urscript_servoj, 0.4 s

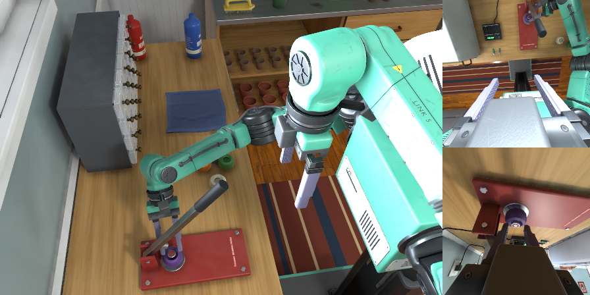R joints 57 26 -54 65 89 -79 112, 571 -79 72, -6 59 -80, -100 -7 2, 34. L joints 157 21 -97 91 153 -106 76, 332 26 502, 0 2 -100, 1 -100 -2, 80. Torso joints 847. Camera 500 342 984, -10 -63 -77, -99 14 0
servoj([0.9937, 0.4601, -0.9470, 1.1369, 1.5537, -1.3721, 1.9536]) # right
rq_move(146) # right
servoj([2.7473, 0.3740, -1.6876, 1.5949, 2.6636, -1.8551, 1.3200]) # left
rq_move(0) # left
set_torso([0.847])

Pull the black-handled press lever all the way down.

servoj([0.9496, 0.6944, -0.8294, 1.3685, 1.7431, -1.4214, 1.9077]) # right
servoj([2.7485, 0.3743, -1.6867, 1.5942, 2.6646, -1.8565, 1.3204]) # left
